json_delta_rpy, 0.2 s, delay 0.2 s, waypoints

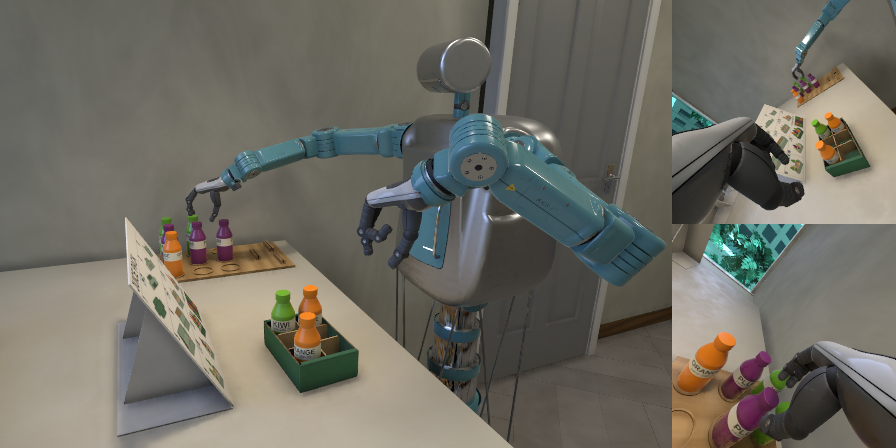R 620 -509 1022, 22 -14 -96, 86 -44 26, 52, tips 15 13 124, 21 80 126, 4 80 125. L 431 377 1170, 10 -17 -98, -49 85 -20, 17, tips 15 -24 124, 15 -70 125, 6 -43 74. Base. Camera 738 991 1408, -34 -90 -27, -94 35 2

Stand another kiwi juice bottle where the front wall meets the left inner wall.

{"right": {"position": {"x": 16.5, "y": -85.5, "z": -0.5}, "rotation": {"roll": -0.3, "pitch": -2.7, "yaw": -9.1}, "grip": 0.55, "thumb": {"thumb_x": 0.3, "thumb_y": -0.4, "thumb_z": -0.1}, "index": {"index_x": 0.0, "index_y": 0.2, "index_z": 0.0}, "middle": {"middle_x": 0.0, "middle_y": 0.1, "middle_z": 0.0}}, "left": {"position": {"x": -0.2, "y": -0.2, "z": 0.1}, "grip": 0.19, "thumb": {"thumb_x": -0.1, "thumb_y": 0.7, "thumb_z": 0.1}, "index": {"index_x": -0.2, "index_y": 0.2, "index_z": -0.1}, "middle": {"middle_x": -0.2, "middle_y": -0.4, "middle_z": 0.0}}, "base": {"forward": -0.1, "left": 0.6, "turn_left": 0.0}}
